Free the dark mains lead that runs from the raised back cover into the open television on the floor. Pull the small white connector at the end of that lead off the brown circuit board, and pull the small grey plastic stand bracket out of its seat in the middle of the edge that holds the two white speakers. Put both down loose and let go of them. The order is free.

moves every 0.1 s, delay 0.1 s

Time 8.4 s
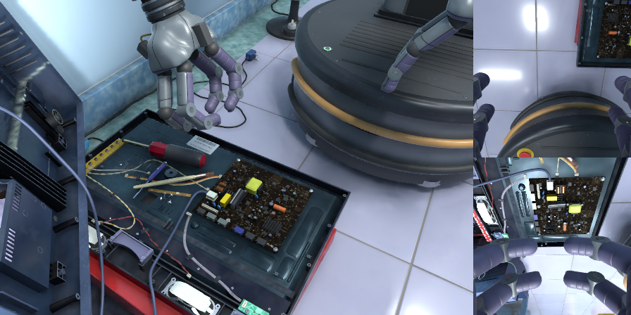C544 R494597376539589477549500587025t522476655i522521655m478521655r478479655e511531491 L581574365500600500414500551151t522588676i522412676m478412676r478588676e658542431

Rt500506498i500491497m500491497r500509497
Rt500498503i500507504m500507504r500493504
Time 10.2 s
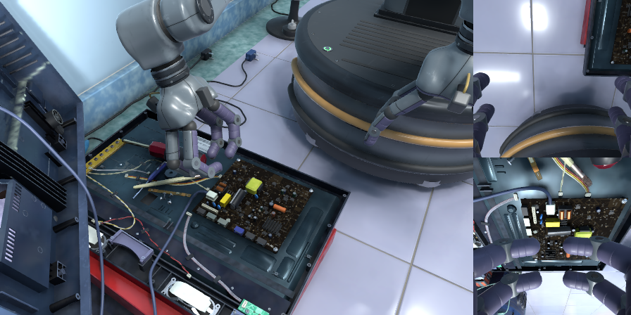C544 R494626376539589477550500587024t522478656i522522656m478522656r478478656e512560490 L581603365500600500414500551151t522588676i522412676m478412676r478588676e659571431

R500519500e499520500 L500520500e500520500
R500519500e499520500 L500519500e500520500
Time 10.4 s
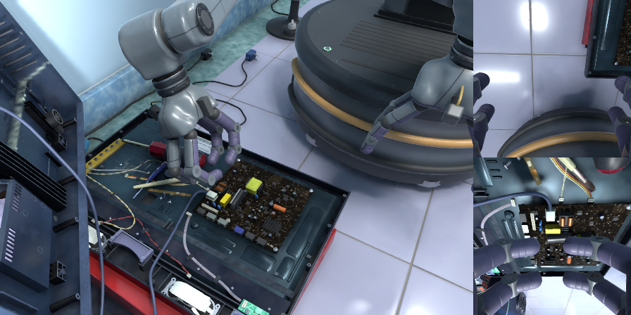C544 R494629376539589477550500587024t522478656i522522656m478522656r478478656e512562490 L581607365500600500414500551151t522588676i522412676m478412676r478588676e659573431

R500519500e500520500 L500518500e500520500
R500515500e500520500 L500515500e499520499
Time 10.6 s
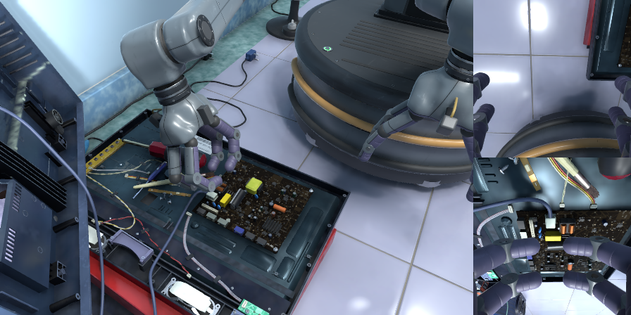C544 R494635376539589477550500587024t522478656i522522656m478522656r478478656e512568491 L581612365500600500414500551151t522588676i522412676m478412676r478588676e659580431

R500509500e499515500 L500509500e499516499
hold
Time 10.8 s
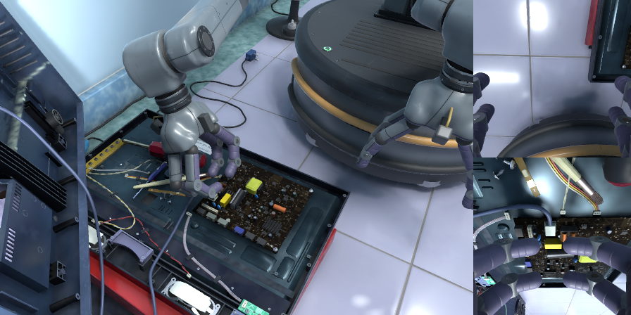C544 R494638376539589477550500587024t522478656i522522656m478522656r478478656e512572491 L581615365500600500414500551151t522588676i522412676m478412676r478588676e659583431

L500500500
hold
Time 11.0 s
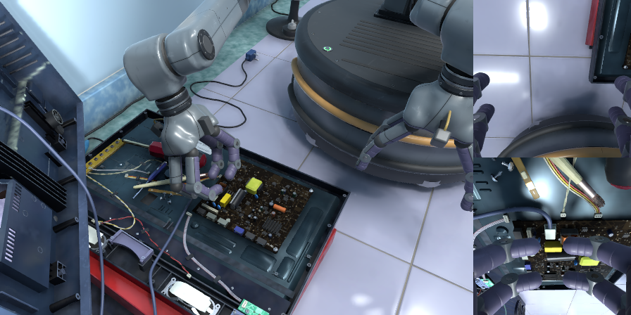C544 R494638376539589477550500587024t522478656i522522656m478522656r478478656e511572491 L581615365500600500414500551151t522588676i522412676m478412676r478588676e658584431

hold
hold
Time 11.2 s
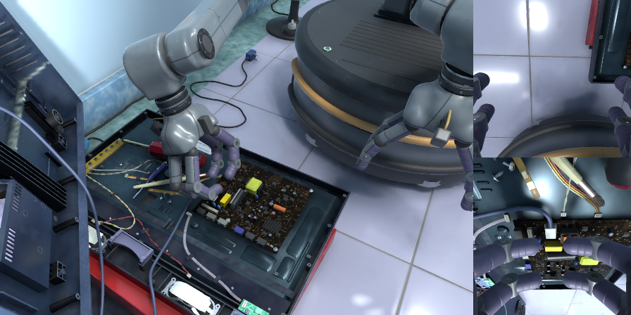C544 R494638376539589477550500587024t522478656i522522656m478522656r478478656e511572491 L581616365500600500414500551151t522588676i522412676m478412676r478588676e658584431

R500505500t500502500
R500509500t500505498i500495498m500495498r500504498
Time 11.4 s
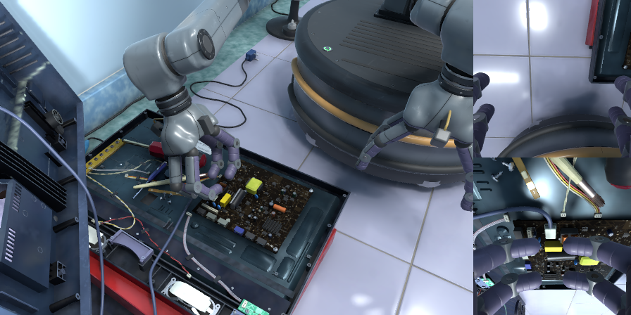C544 R494638376539589477550501587024t522478656i522522656m478522656r478478656e512572491 L581616365500600500414500551151t522588676i522412676m478412676r478588676e658584431

R500511500501500499500t500502500i500498500m500498500r500502500
R500511499t500503499i500494498m500494498r500506498
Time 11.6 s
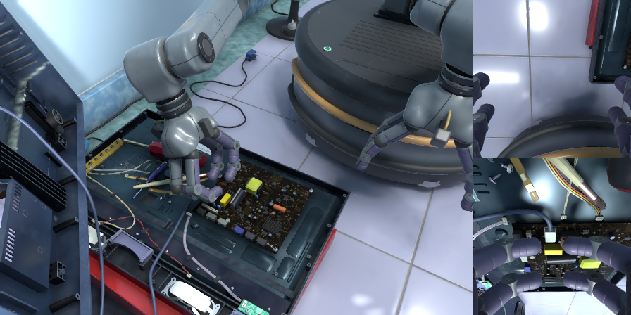C544 R494640376539589477550500587021t522480655i522521655m478521655r478479655e512572490 L581616365500600500414500551151t522588676i522412676m478412676r478588676e658584431

R500510499t500499501i500501501m500501501r500500501
R500508499
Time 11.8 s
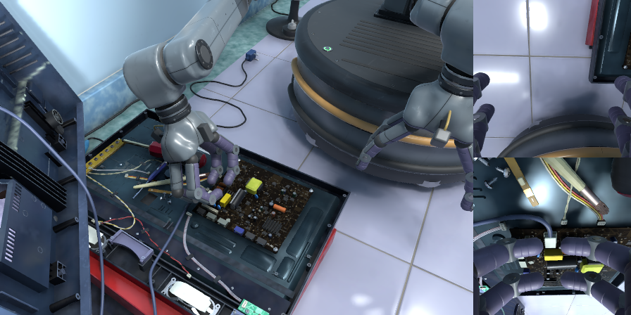C544 R494643376540589478550499587016t522482655i522518655m478518655r478482655e512573489 L581616365500600500414500551151t522588676i522412676m478412676r478588676e658584431

R500505499t500498501
R500503500
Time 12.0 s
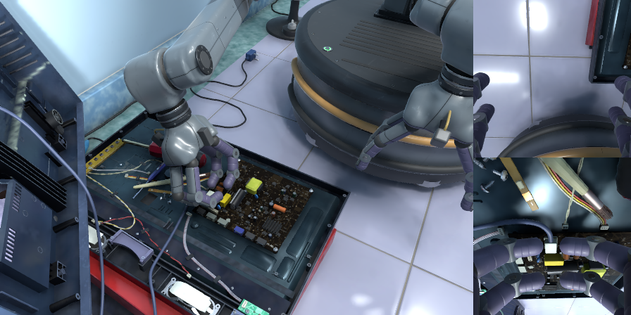C544 R494645376540589478550499587019t522481656i522519655m478519655r478481655e512573489 L581616365500600500414500551151t522588676i522412676m478412676r478588676e658584431

hold
R501501500
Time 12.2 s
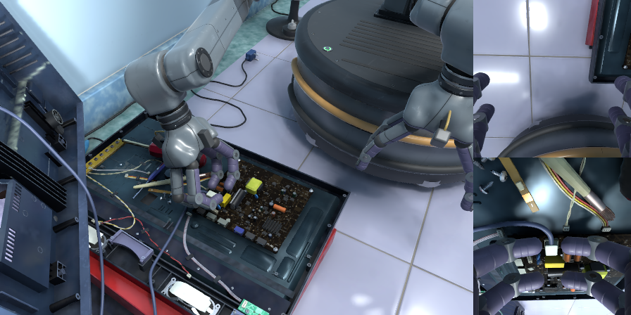C544 R494645376540589478550499587020t522480656i522520656m478520656r478481656e512573489 L581616365500600500414500551151t522588676i522412676m478412676r478588676e658584431

hold
R500500500
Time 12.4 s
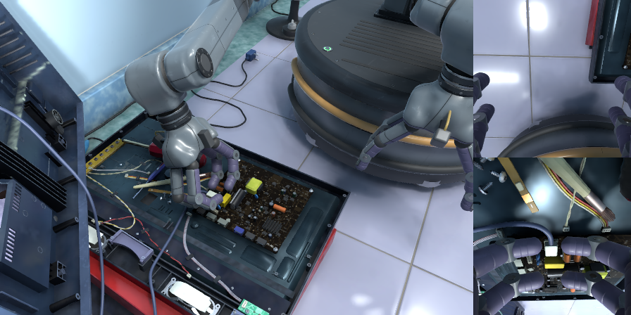C544 R494645376540589478550499587020t522480656i522520656m478520656r478480656e512573489 L581616365500600500414500551151t522588676i522412676m478412676r478588676e658584431

Rt500505500i500496500m500496500r500504500
Rt500506500i500495500m500495500
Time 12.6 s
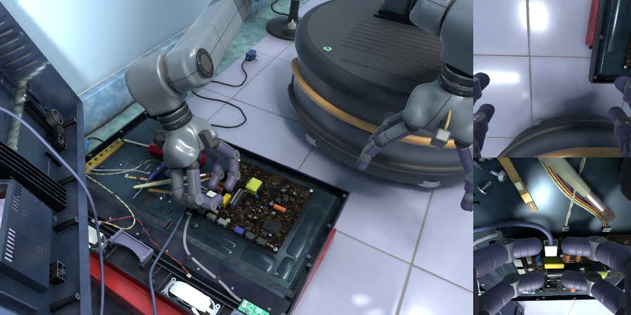C544 R494645376540589478550499587019t522481656i522519656m478519656r478481656e512573489 L581616365500600500414500551151t522588676i522412676m478412676r478588676e658584431

Rr500505500
Rt500499500i500495500m500495500r500505500
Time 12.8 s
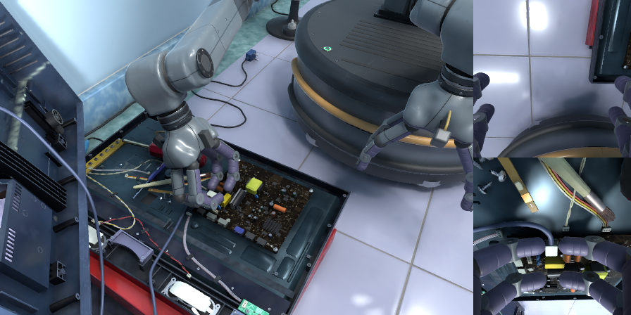C544 R494645376540589478550499587012t522485656i522516656m478516656r478484656e512573489 L581616365500600500414500551151t522588676i522412676m478412676r478588676e658584431

Ri500500501m500495500r500505500
Rm500495500r500505500
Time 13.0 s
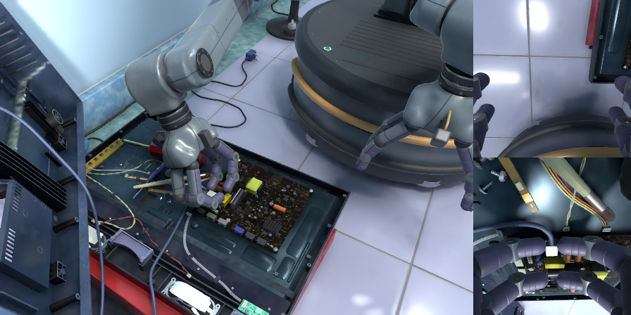C544 R494645376540589478550499587012t522483656i522515656m478513656r478487656e512573489 L581616365500600500414500551151t522588676i522412676m478412676r478588676e658584431

Rm500495500r500505500
Ri500501499m500495500r500505500
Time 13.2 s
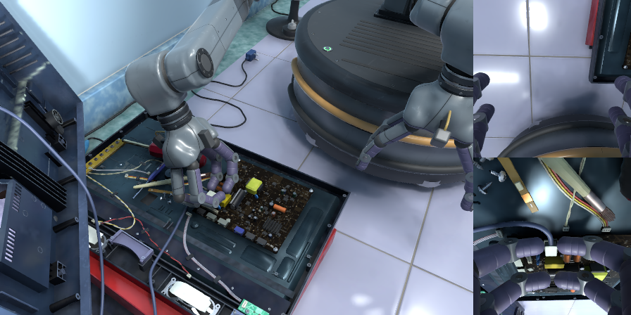C544 R494645376540589478550499587013t522483656i522515657m478510656r478490656e512573489 L581616365500600500414500551151t522588676i522412676m478412676r478588676e658584431

Rt500501500i500499499m500499500r500501500
Rt500509495i500487493m500490493r500510493
Rt500516490i500477486m500480485r500520485
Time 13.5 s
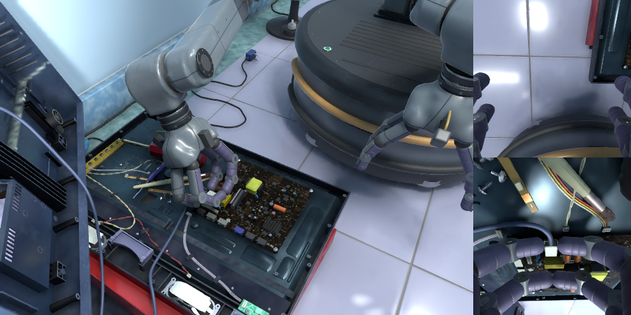C544 R494645376540589478550499587012t522484656i522515656m478509656r478491656e512573489 L581616365500600500414500551151t522588676i522412676m478412676r478588676e658584431

Rt500517489i500475484m500477483r500522483
Rr500522484
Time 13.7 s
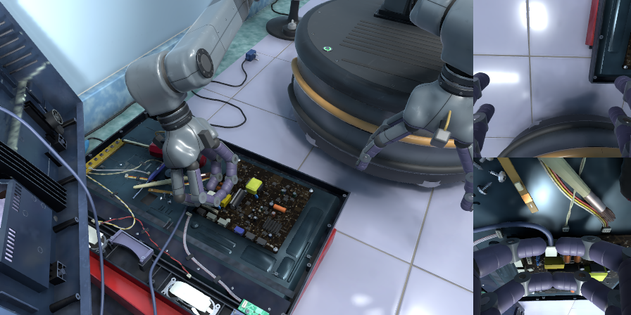C544 R494645376540589478550499587009t522485656i522513655m478506654r478493653e512573489 L581616365500600500414500551151t522588676i522412676m478412676r478588676e658584431

Rt500518489i500475483r500522485
Rt500515491i500479487m500482489r500518489
Rt500511494i500483491m500487493r500513493
Rt500511493i500482490m500486492r500514492
Rt500509494i500485492m500488493r500511494
R500499500
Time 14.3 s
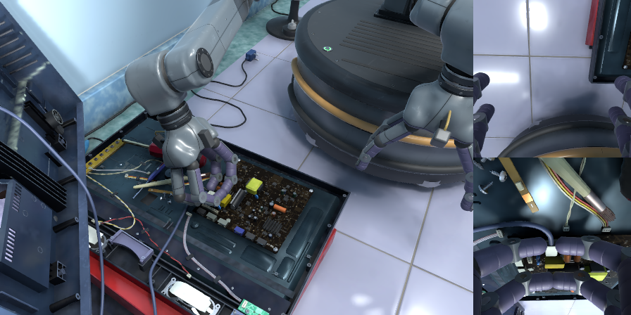C544 R494645376540589478550499587008t522485657i522513656m478507655r478493654e512573489 L581616365500600500414500551151t522588676i522412676m478412676r478588676e658584431

R500498500t500510494
R500497500
R500496500t500511493i500484490m500487492r500513492 L500500500
R500495500t500513491i500481488m500484490r500516490
R500494499t500515489i500479485m500481487r500518488
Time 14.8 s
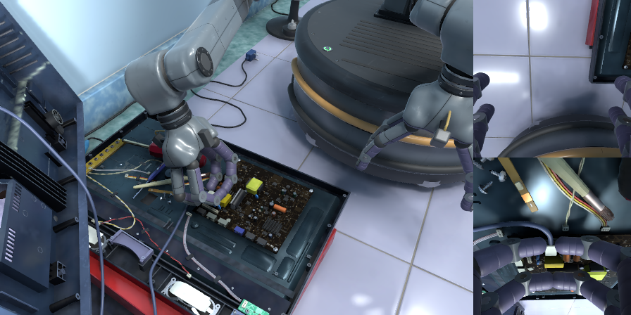C544 R494645376540589478550499587008t522485657i522513656m478507655r478493654e512573489 L581616365500600500414500551151t522588676i522412676m478412676r478588676e658584431

R500494499t500517488i500476483m500479485r500521486
R500494499t500518486i500474480m500477482r500523483
